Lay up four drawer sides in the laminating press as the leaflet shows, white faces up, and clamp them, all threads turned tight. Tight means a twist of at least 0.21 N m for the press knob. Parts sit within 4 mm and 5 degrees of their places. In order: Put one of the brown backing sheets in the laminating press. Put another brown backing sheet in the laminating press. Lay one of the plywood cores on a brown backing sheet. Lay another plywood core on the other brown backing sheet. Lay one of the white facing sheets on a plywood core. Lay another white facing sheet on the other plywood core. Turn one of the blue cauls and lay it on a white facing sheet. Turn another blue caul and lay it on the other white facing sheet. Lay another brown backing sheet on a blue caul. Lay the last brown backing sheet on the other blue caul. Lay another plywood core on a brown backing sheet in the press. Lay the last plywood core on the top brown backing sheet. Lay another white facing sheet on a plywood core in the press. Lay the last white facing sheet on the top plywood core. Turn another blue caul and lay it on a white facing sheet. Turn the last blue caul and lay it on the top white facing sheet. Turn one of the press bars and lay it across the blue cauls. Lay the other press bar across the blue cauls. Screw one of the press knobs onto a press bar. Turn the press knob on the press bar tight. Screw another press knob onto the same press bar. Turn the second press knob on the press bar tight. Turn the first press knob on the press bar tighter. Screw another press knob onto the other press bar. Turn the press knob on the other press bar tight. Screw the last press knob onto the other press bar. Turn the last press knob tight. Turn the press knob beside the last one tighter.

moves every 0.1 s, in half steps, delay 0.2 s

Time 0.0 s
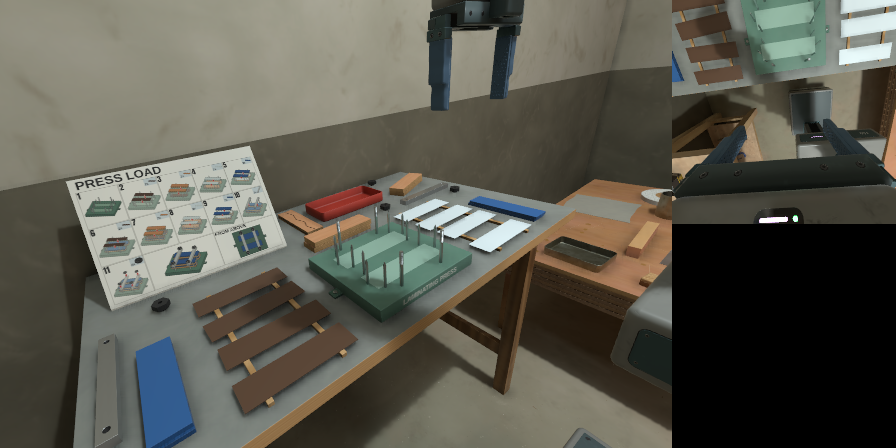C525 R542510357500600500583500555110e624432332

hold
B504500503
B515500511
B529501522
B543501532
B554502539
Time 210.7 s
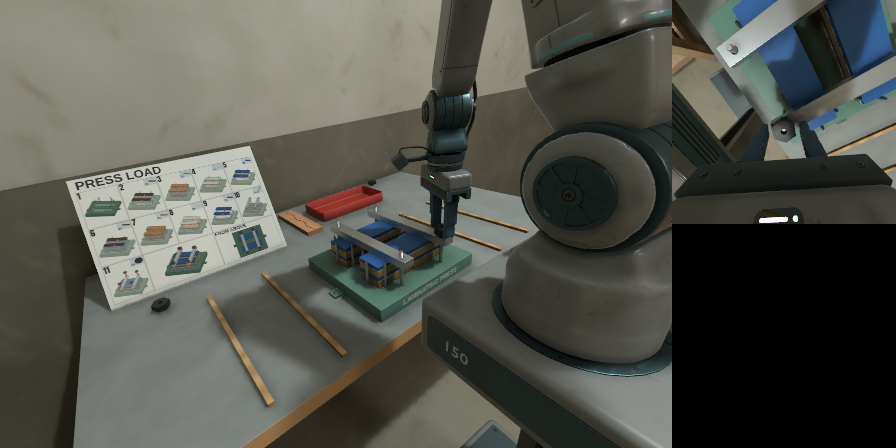C525 R546574393500600499475500597043e548437352

hold
R500500500500500500473
hold
hold
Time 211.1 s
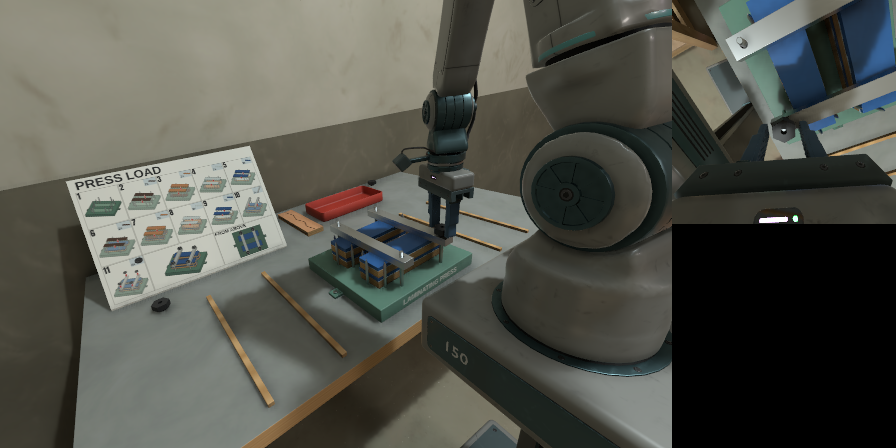C525 R546574393500600500470500596043e548437352

hold
R500500500500508500500
R500500500500546500500
R500500500500586498500
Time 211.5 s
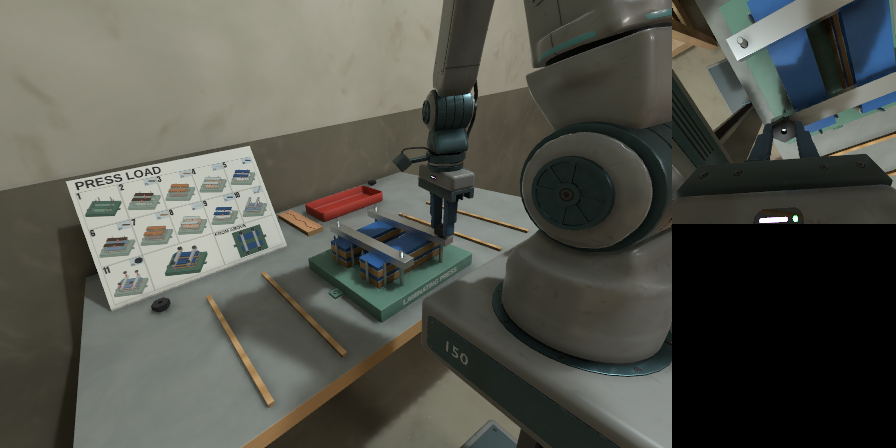C525 R546574393500600500470500596031e548437352

R500500500500608498500
R500500500500612498500
R500500500500612498500
R500498500500612498500
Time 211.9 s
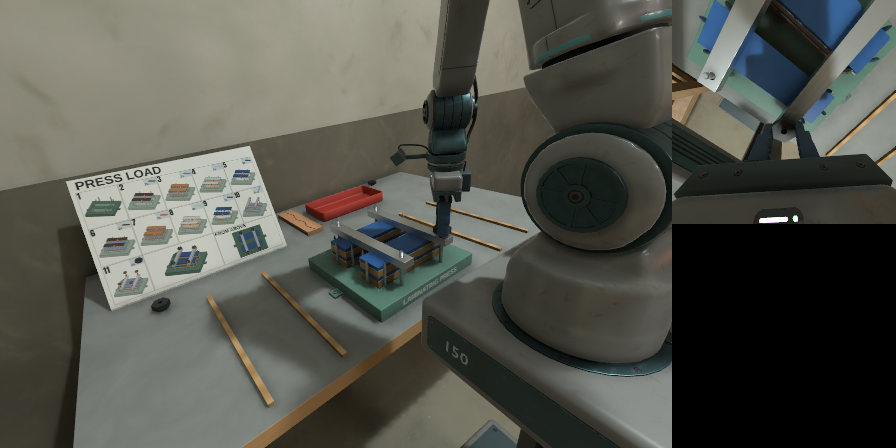C525 R546574393500600500530500595031e545437351

R500498500500614498500
R500498500500614500500
R500498500500612500500e462508494
R500498500500612500500
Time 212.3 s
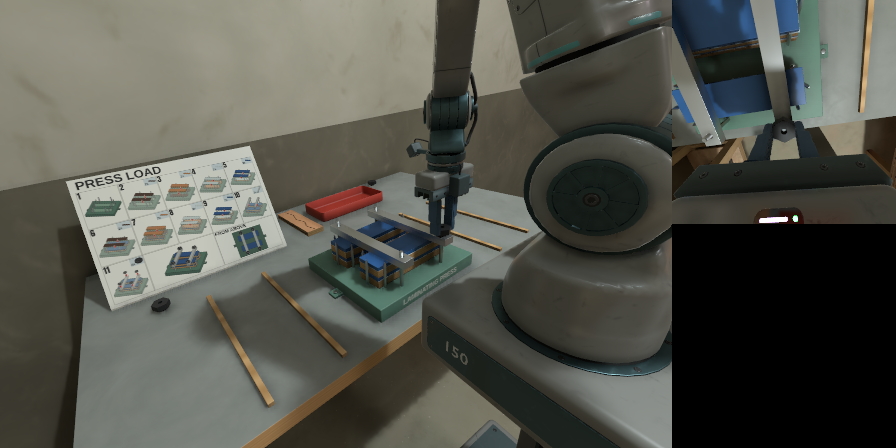C525 R546574393500600500590500544030e540438350

R500498500500612498500
R500498500500612498500
R500498500500614498500
R500498500500614498500
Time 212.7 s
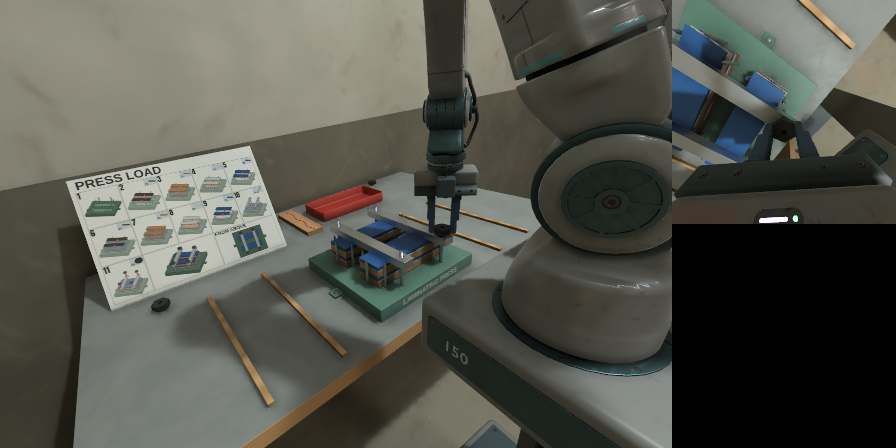C525 R546574393500600500594500466030e532440349

R500498500500612498500
R500498500500612498500
R500498500500612498500
R500498500500612498500
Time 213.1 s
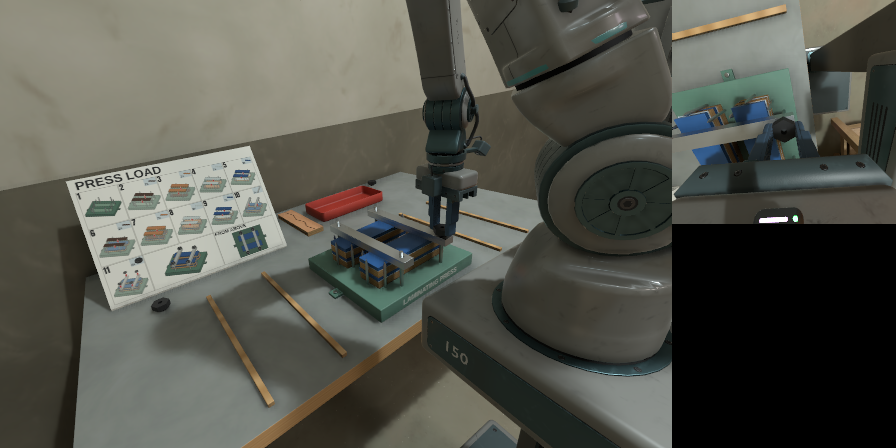C525 R546574393499600500541500409030e524443348

R500498500500612498500
R500498500500614498500
R500498502500614498500
R500498502500612498500
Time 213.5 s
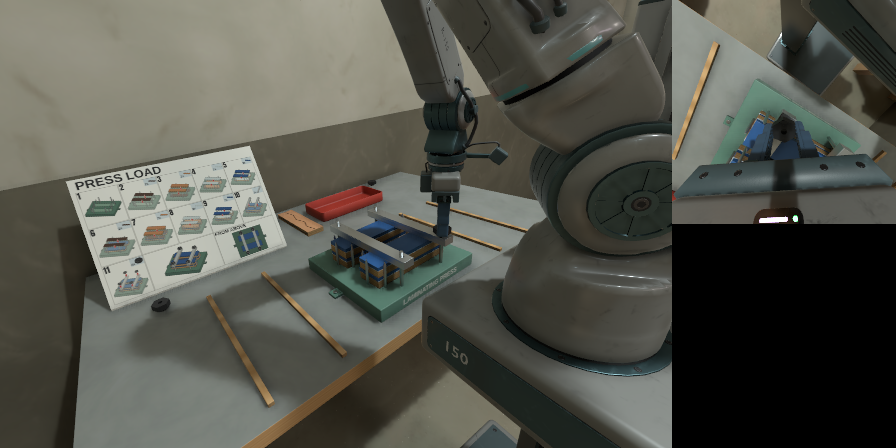C525 R546574392499600500462500407030e513448346

R500498502500612498500
R500498502498612498500
R500496502500612498500
R500496502500606498500
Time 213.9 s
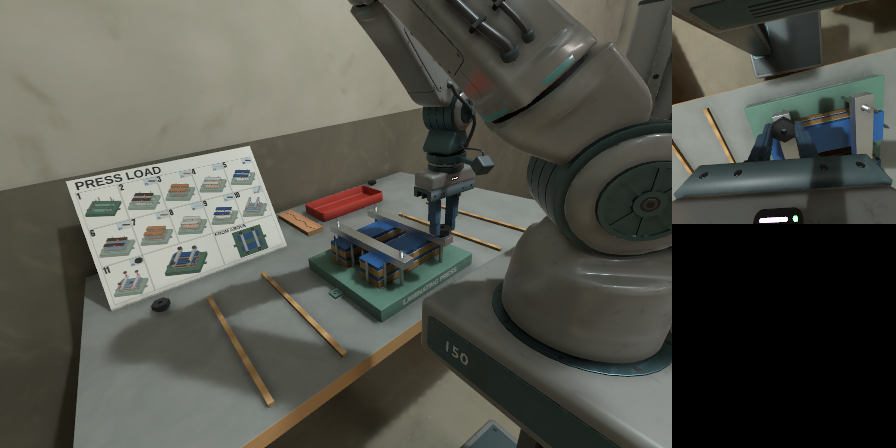C525 R546574392500600500407500463030e501456345

R500496502500570500500
hold
hold
hold
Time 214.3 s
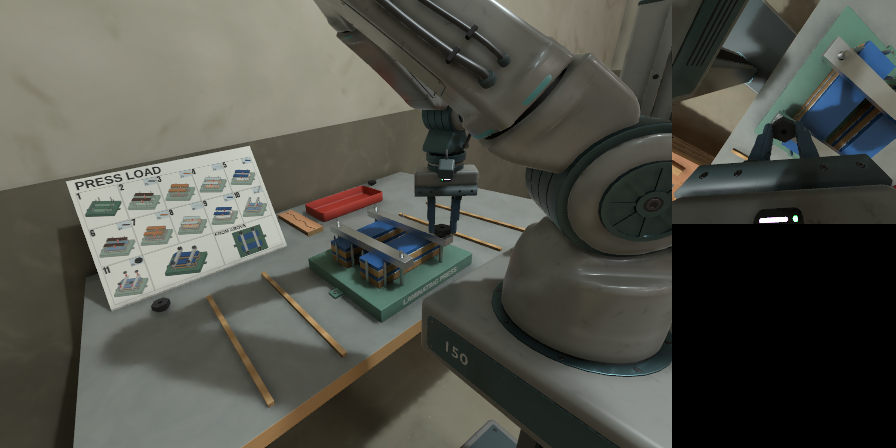C525 R546574392500600500403500523030e493464345

R500500500500500500500
hold
hold
hold
R500500500500500500500
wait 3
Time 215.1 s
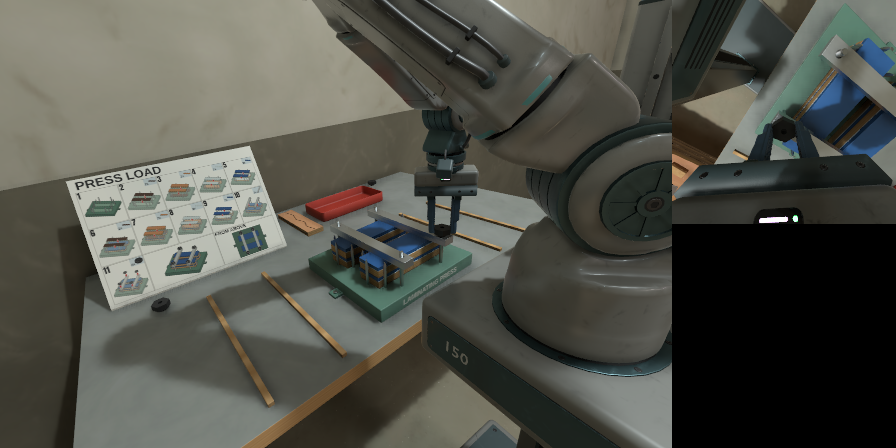C525 R546574392500600500403500524030e492464345

R500500500500498500511
hold
hold
R500500498500500500500
R500496500
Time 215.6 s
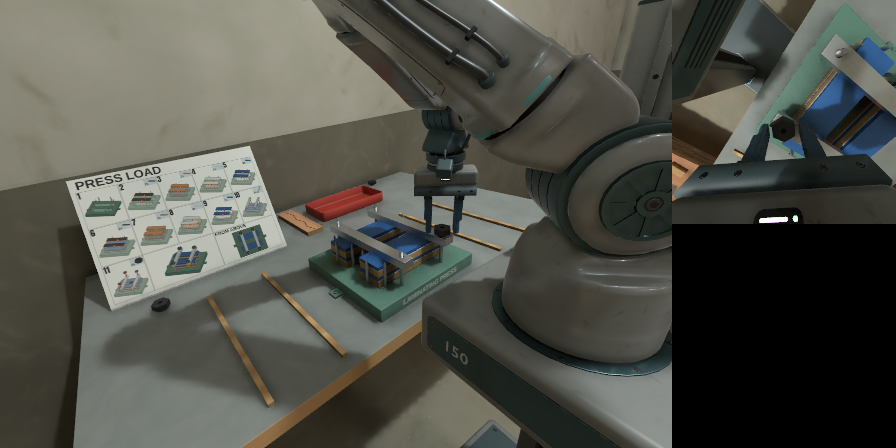C525 R546574393500600500403500523041e492464345

R500482500500498500500
R492468500500492500500
R465466497500472498500
R434474496500448498500
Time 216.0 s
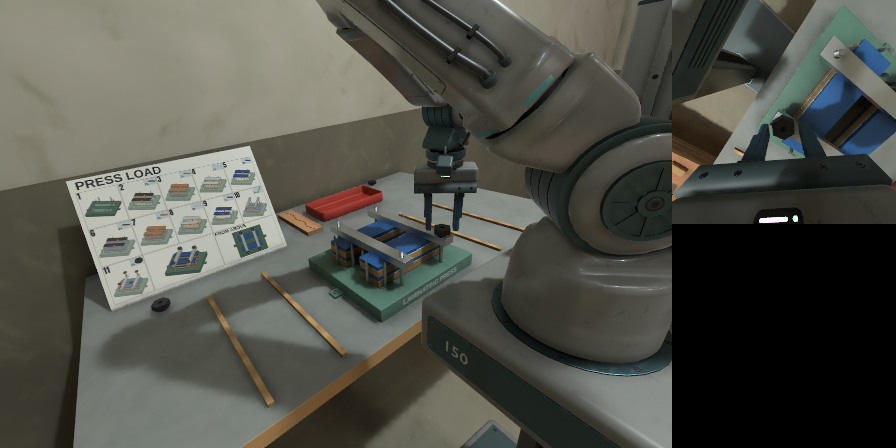C525 R545572393500600500403500522041e493464344

R409488493498430500500
R400496493498422500500
R396500493500420500500
R394500494500420502500
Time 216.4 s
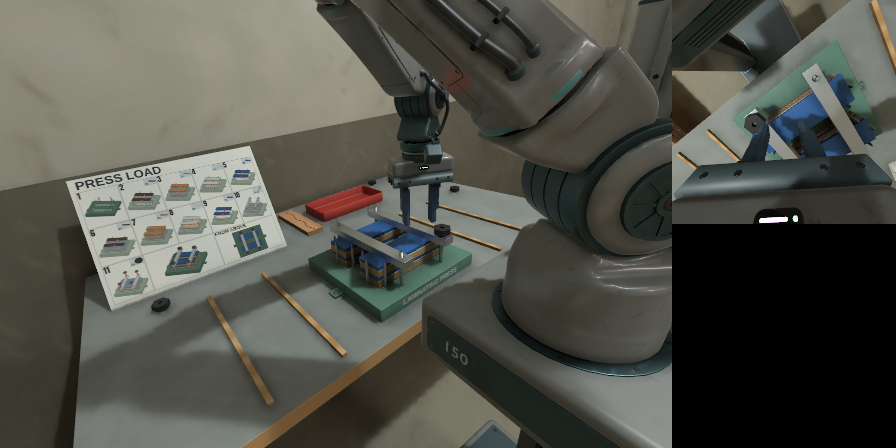C525 R531567391500600500401500484041e493460331

R394500492500420502500
R394500494500418502500
R394500494500418500500
R394500494498420500500
